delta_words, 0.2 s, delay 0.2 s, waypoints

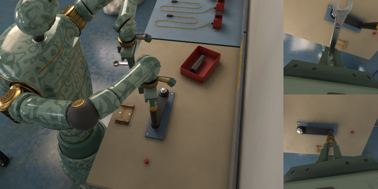R -53 900 665, 1 100 1, 3 1 -100, 16. L -136 866 853, 0 100 0, -15 0 -99, 17. Base. Camera 1955, -8 78 61, 99 11 0

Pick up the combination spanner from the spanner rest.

R down 12 tipaway 0 close 16 L left 1 tipaway 0 close 17 B500500500
